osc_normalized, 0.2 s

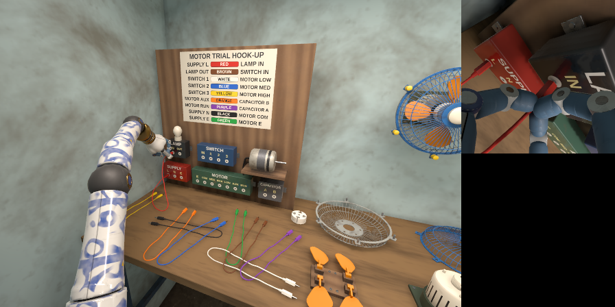R 698 320 209, 72 -2 -69, 33 -87 37, 0, tips 0 -9 133, 2 2 129, -10 6 133. Base. Camera -66 -306 547, 88 35 -33, 37 -93 2

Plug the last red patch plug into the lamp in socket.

[0.000, -0.002, -0.003, 0.000, 0.000, 0.000, 0.73, 0.000, 0.000, 0.000, 0.000, 0.000, 0.000, 0.000, 0.000, 0.000, 0.000, 0.000, 0.000]
